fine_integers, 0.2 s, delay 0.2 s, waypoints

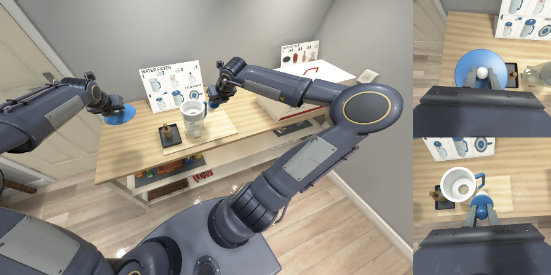R 504 -307 305, 51 -3 -86, -9 -100 -1, 23. L 633 114 307, 58 -9 -81, -15 -99 0, 25. Camera 40 -34 715, 55 -27 -79, -44 -90 0
50405,-30702,30493,30142,-1406,8362,2288,63321,11351,30687,29354,-2162,9588,2460

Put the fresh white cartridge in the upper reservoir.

55617,-27379,33197,30963,-1554,4579,0,63307,11278,30696,29294,-2275,9560,0
